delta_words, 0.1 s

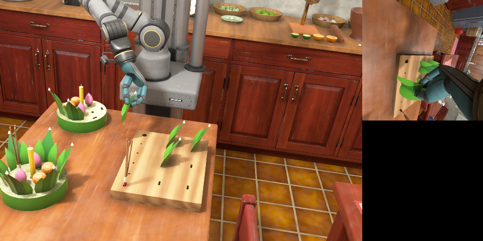R -99 526 1008, -14 66 -74, 91 39 17, 2, tips 12 30 104, 17 45 105, 4 44 105. Camera 678, 5 49 87, 100 -9 0

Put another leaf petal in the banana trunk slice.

R left 35 away 60 tipaway 1 ccw 4 close 2t500502499i500498500m499499499
